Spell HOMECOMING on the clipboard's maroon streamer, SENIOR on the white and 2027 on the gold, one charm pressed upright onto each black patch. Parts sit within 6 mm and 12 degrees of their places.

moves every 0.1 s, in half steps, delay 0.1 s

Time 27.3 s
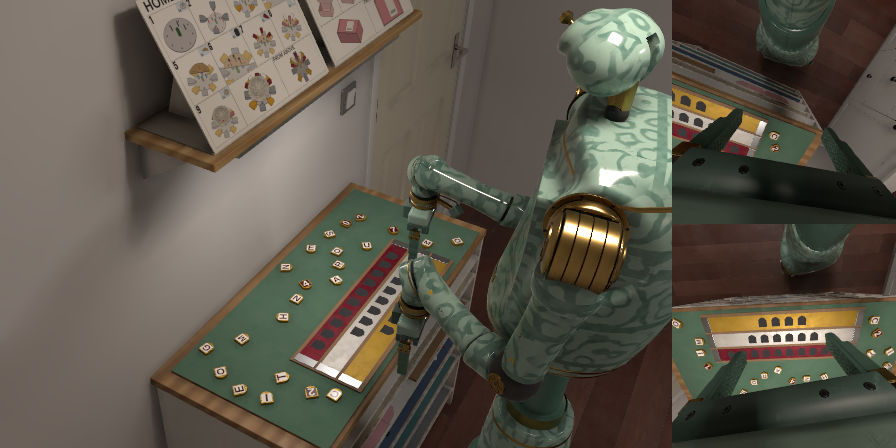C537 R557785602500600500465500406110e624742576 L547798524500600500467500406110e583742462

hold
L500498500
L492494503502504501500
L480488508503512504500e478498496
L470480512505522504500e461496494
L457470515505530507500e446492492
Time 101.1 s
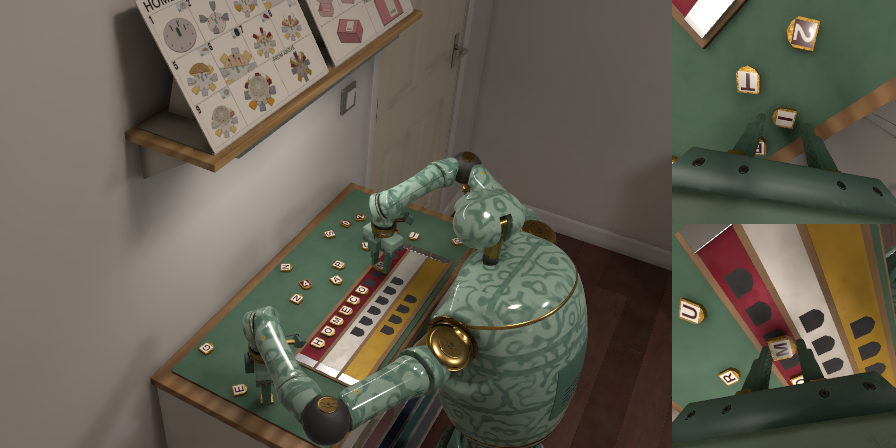C537 R536841642501600500578499437034e594782685 L467844534500600500516500401051e502788471

R469508467499468502500
R489510490
hold
hold
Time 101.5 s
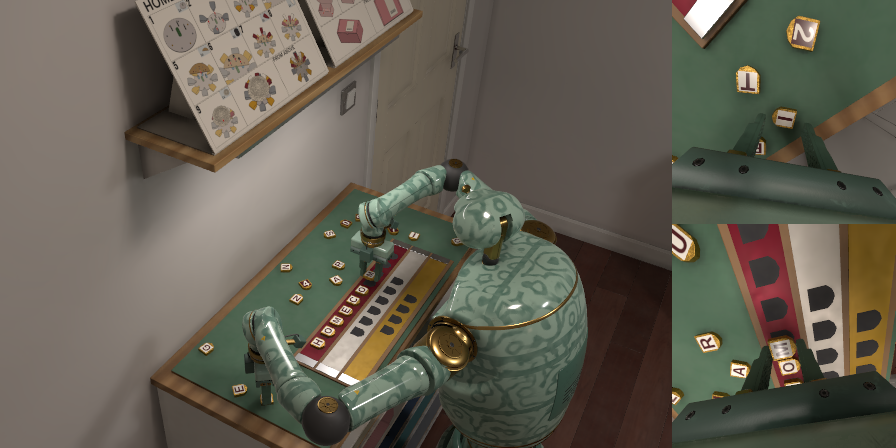C537 R532843638500600500586500449034e589785682 L467844534500600500516500401051e502788471

R500500500500500500500
hold
R503502499
R503514499
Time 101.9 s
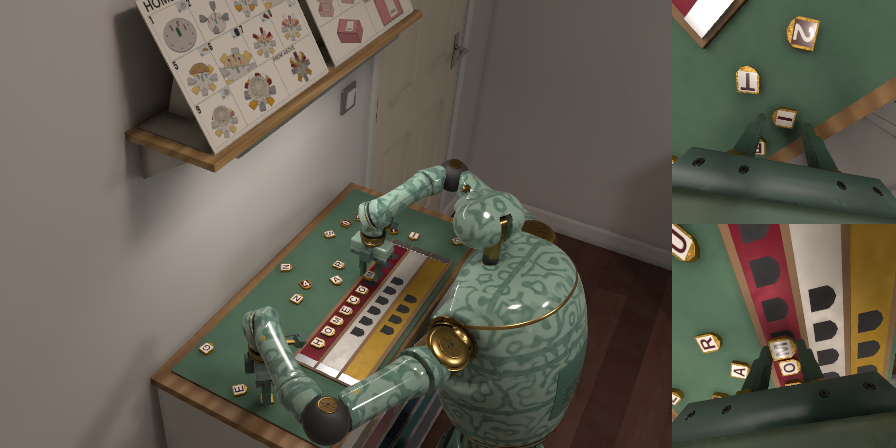C537 R532843638500600500586500449034e589785682 L467844534500600500516500401051e502788471

R503528499
R501526498
R500516500500500500510
R502506501502500501509
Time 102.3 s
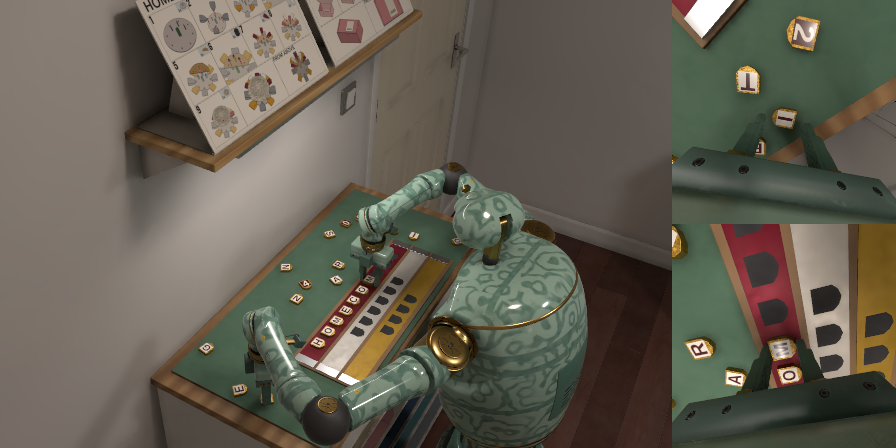C537 R532848638500600500586499449044e589788683 L467844534500600500516500401051e502788471

R502500501
R502488501
R501478498
R501482498
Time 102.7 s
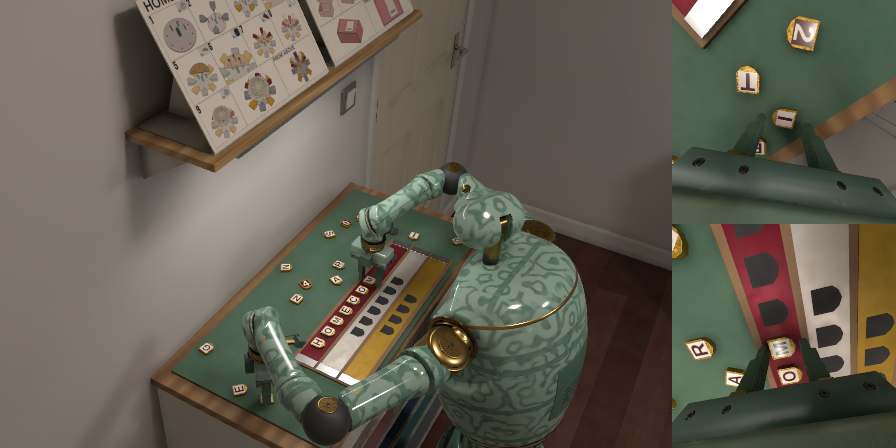C537 R532846638500600500586500449043e589787683 L467844534500600500516500401051e502788471

hold
hold
R502498501500500500466
hold
hold
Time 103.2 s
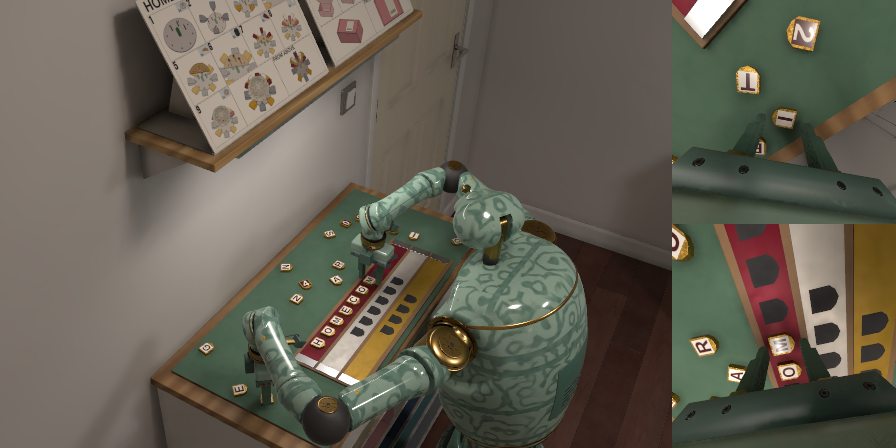C537 R533845638500600500586500449017e589786683 L467844534500600500516500401051e502788471

R500500500
hold
R501506498
R501510498
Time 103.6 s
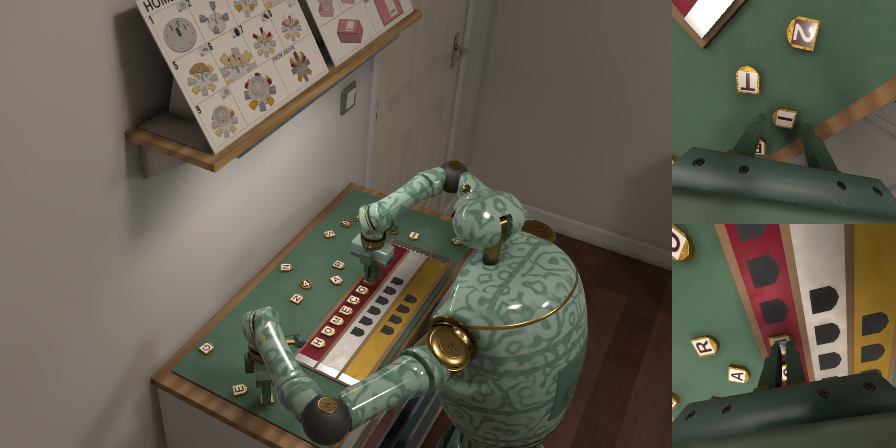C537 R532846638500600500586500449008e589786682 L467844534500600500516500401051e502788471

R501512498
R500510500
hold
R502510501
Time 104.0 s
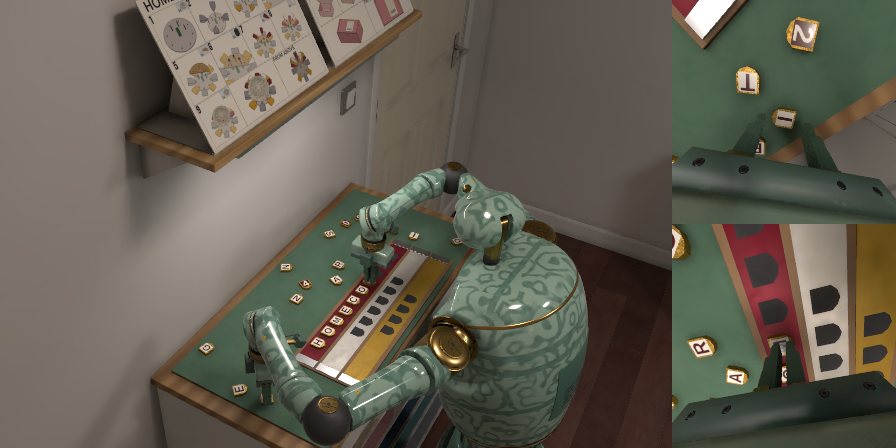C537 R532847638500600500586500449008e589787683 L467844534500600500516500401051e502788471

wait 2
R502492501
R504476506500502500540
R519466529500522500540
R539470557500544500526
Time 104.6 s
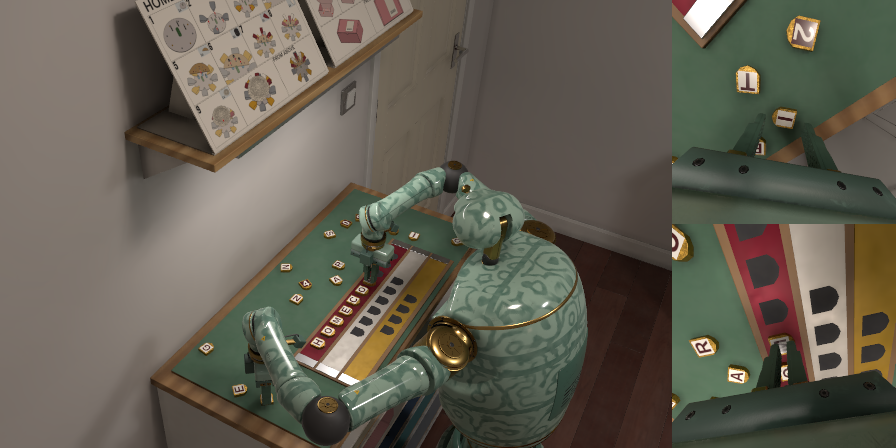C537 R533844639500600500585500447040e592784684 L467845534500600500516500401051e502788471

R555484580500562500500
R561494594500572500500
R564500598500576500500
R566500598500576500500
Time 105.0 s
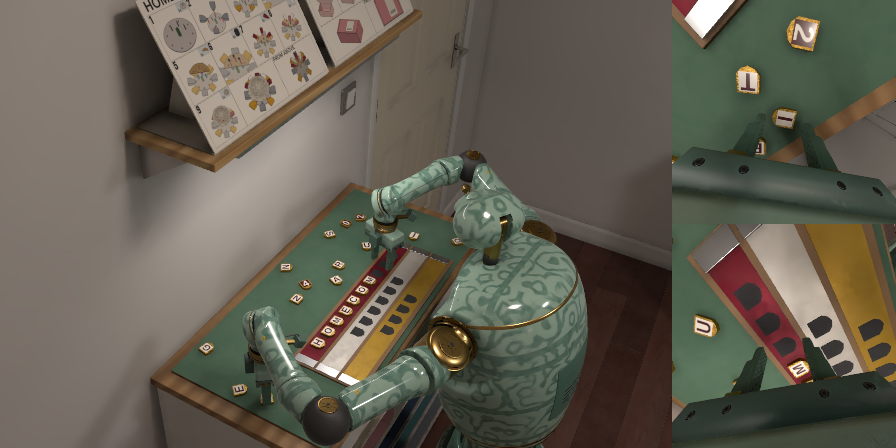C537 R544841656499600500553500415051e610781692 L467844534500600500516500401051e502788471

R565498600501576498500
R564498598501574498500
R564498598501576498500
R564502598501574498500
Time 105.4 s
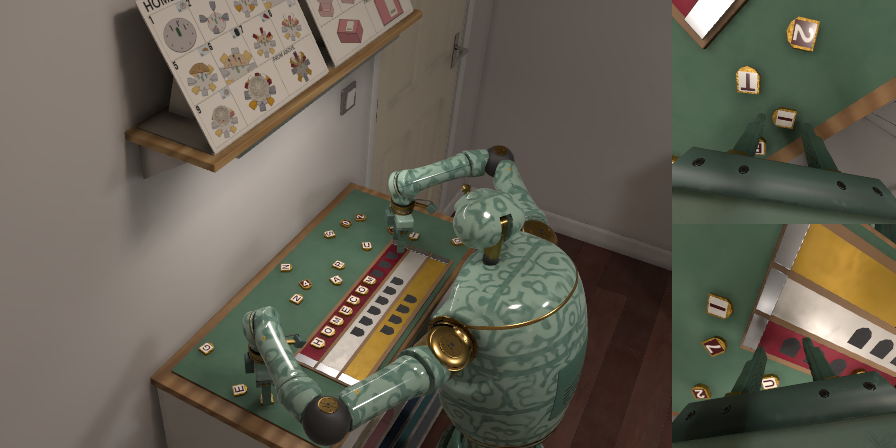C537 R558841677500600500500500400051e630781696 L467844534500600500516500401051e502788471

R557508585501564498500
R545514568500552500500
R525514536502530501500
R509512513
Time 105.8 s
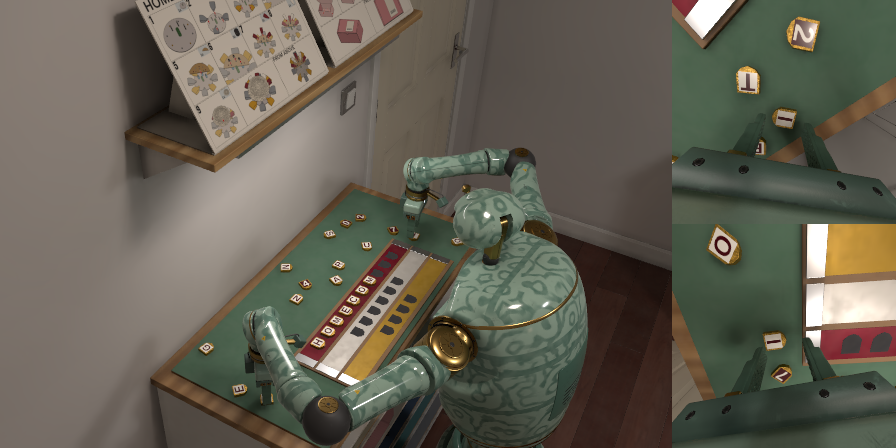C537 R568843693499600499458499409051e641783696 L467844534500600500516500401051e502788471

hold
hold
hold
R498512499
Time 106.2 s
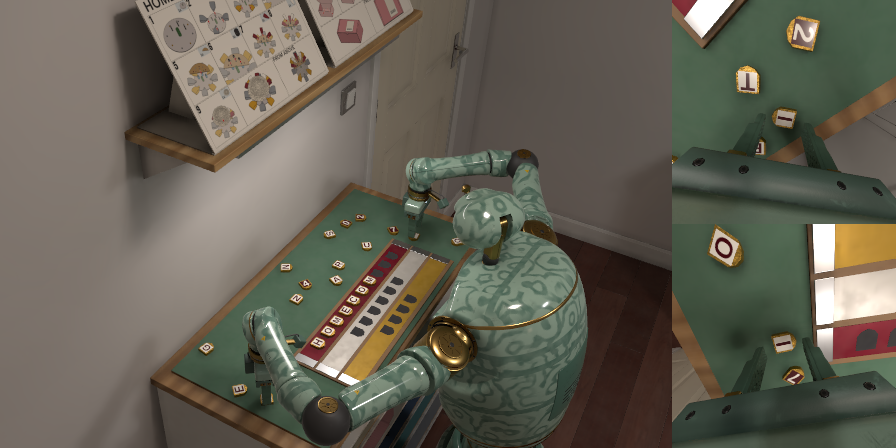C537 R569844694500600500456500410051e641783696 L467844534500600500516500401051e502788471

R496526500
R496528498
R498522499
R501512498
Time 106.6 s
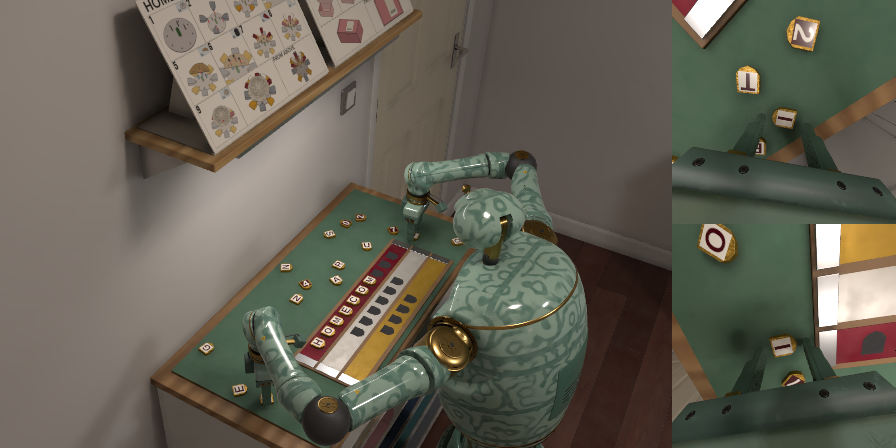C537 R568849694500600500457500410051e640785696 L467844534500600500516500401051e502788471

hold
hold
R500498500500500500460
R500498500500500500460
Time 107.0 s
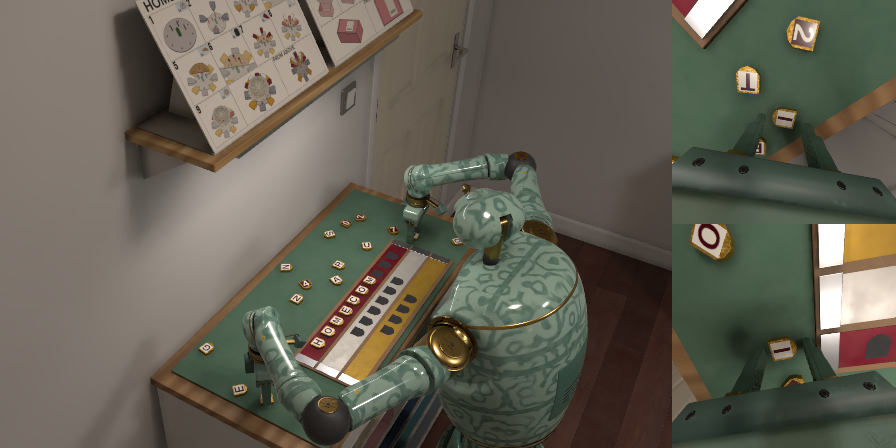C537 R568850694500600500457500410046e640786696 L467844534500600500516500401051e502788471

R500498500500500500460
R501500498500500500490
R501500498500500500490
R503500499500500500490
hold
hold
R500498500
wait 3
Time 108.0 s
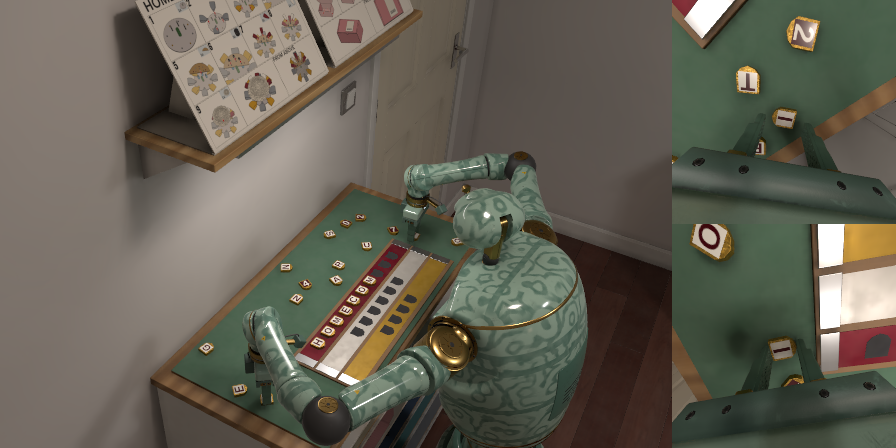C537 R568850694500600500457500410034e640786696 L467844534500600500516500401051e502788471

R500476500
R498456495500496500500
R482454469500472500500
R462466440500446500500
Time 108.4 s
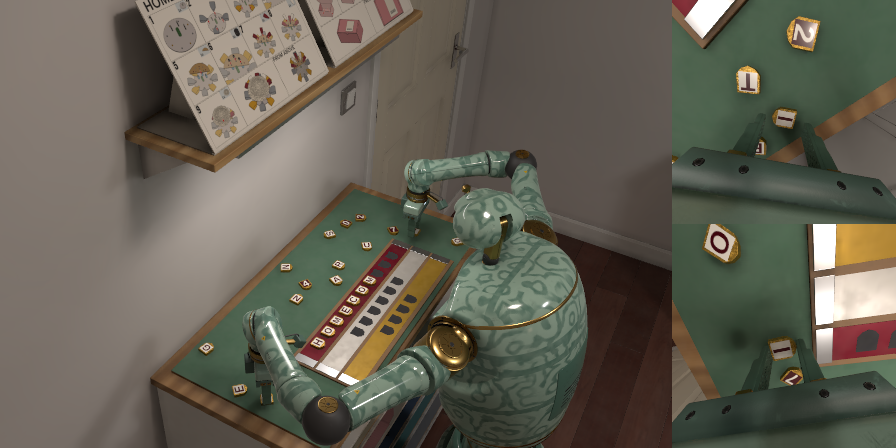C537 R566843692499600500464500407034e639783696 L467844534500600500516500401051e502788471

R446480418500424500500e435480497
R439494406498412499500
R437498401498408499500
R436500398500406500500
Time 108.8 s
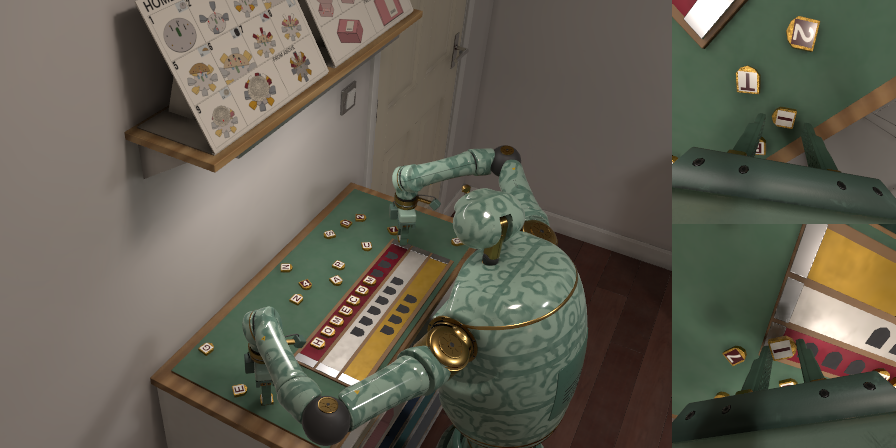C537 R554841673501600500523500403034e623780695 L467844534500600500516500401051e502788471

R436500398499406502500
R437500401497410501500
R445502416497422501500
R457504433499436502500
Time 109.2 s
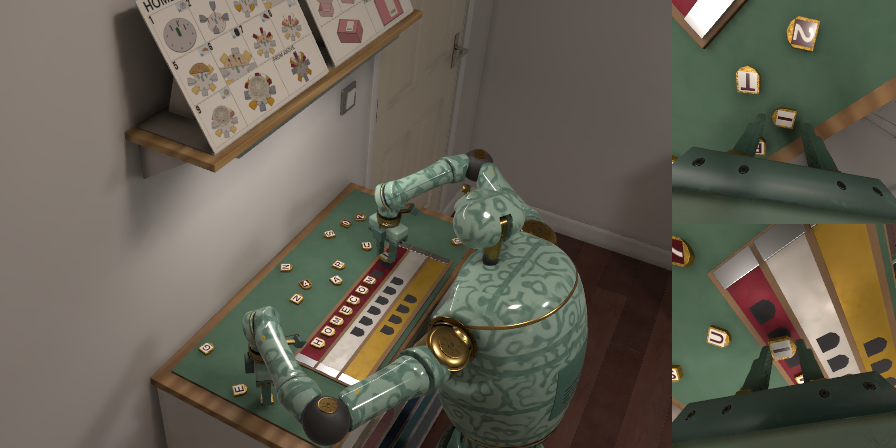C537 R541841653501600500577499436034e603782690 L467844534500600500516500401051e502788471

R475508459499462502500
R492508485
R500506500
hold
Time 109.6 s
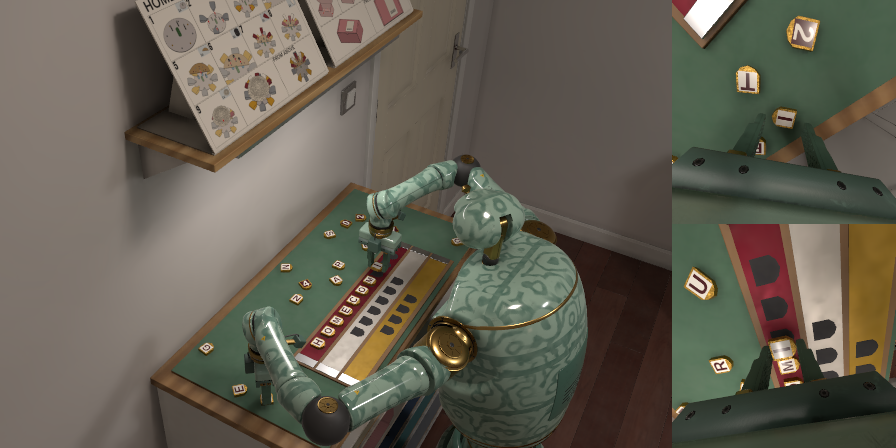C537 R538843648500600500586500450034e598784688 L467844534500600500516500401051e502788471

hold
hold
R504514500
R506528501
R504528500
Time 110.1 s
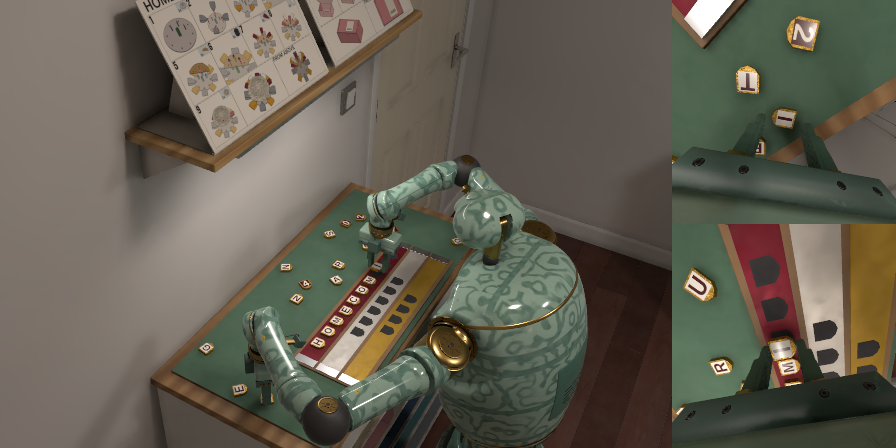C537 R538845648500600500586500449034e599786688 L467844534500600500516500401051e502788471

R502518501500500500510
R500508500500500500509
hold
hold
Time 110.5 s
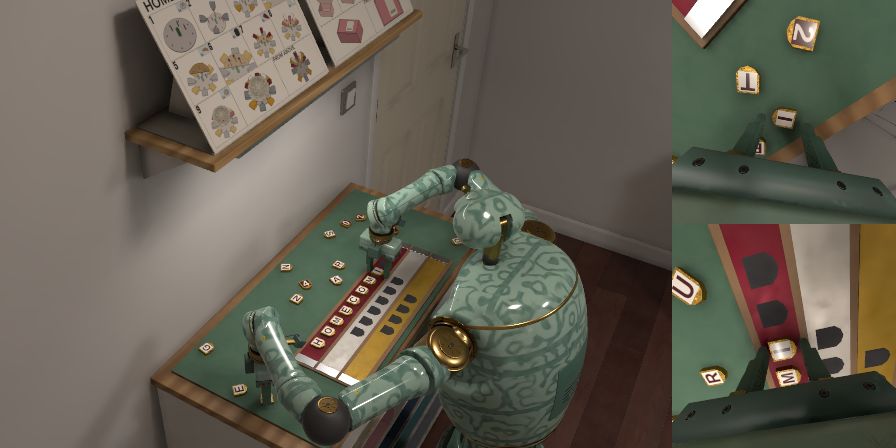C537 R539849648500600500586500449043e599788688 L467844534500600500516500401051e502788471

R501496498
R501486498
R503478499
R502482501
hold
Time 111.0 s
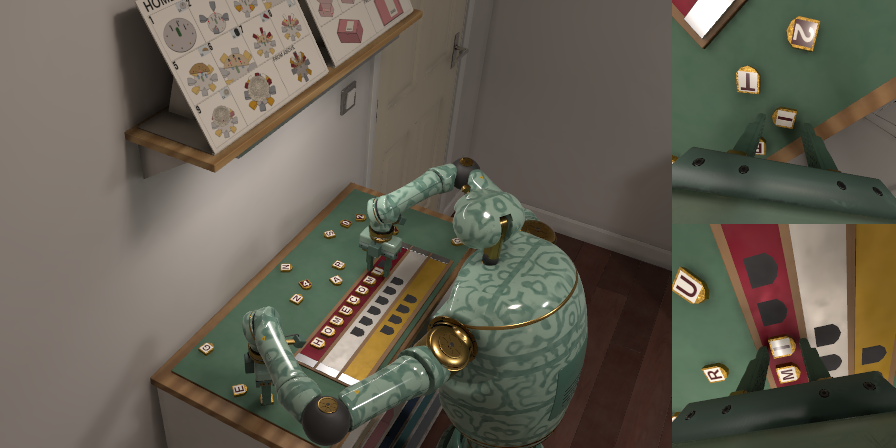C537 R539846648500600500586500449043e599786688 L467844534500600500516500401051e502788471

hold
hold
R501500498500500500466
hold
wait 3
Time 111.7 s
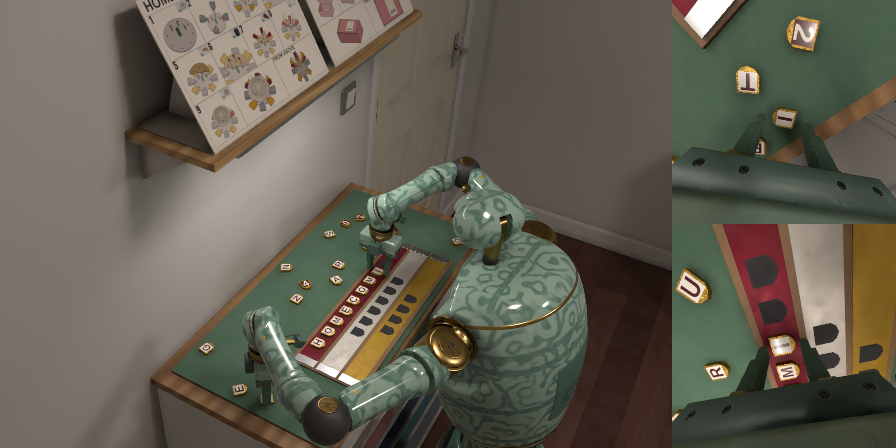C537 R539845648500600499586500449043e599786688 L467844534500600500516500401051e502788471

hold
hold
hold
R500502500
R500506500
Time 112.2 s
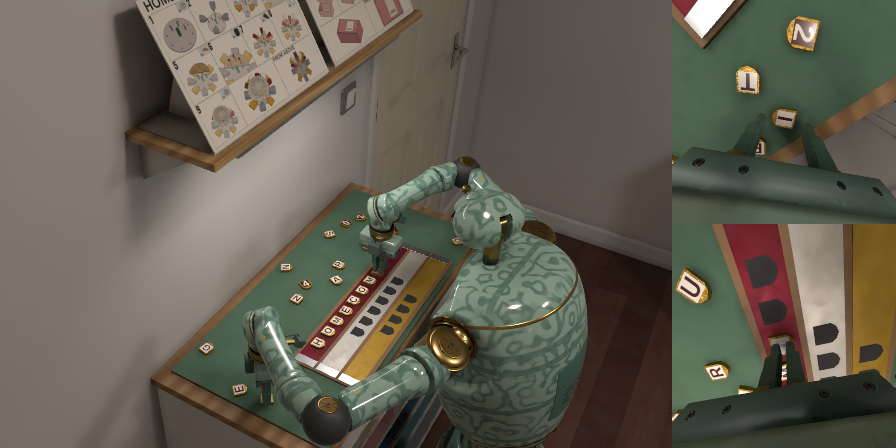C537 R539845648500600500586500449008e599786688 L467844534500600500516500401051e502788471

R502510501
R503512499
R503510499
hold
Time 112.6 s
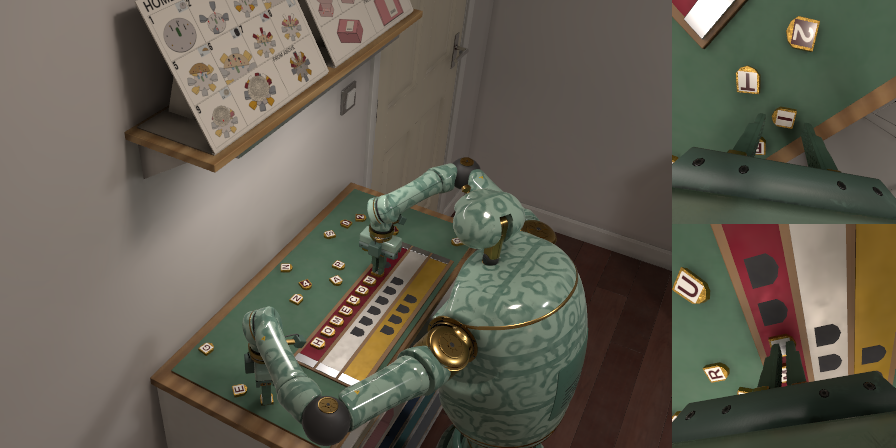C537 R539847648500600500586500449008e599787688 L467844534500600500516500401051e502788471

hold
R502492501
R496474498501496498540
R469462485505478498540
R441466470508456497540
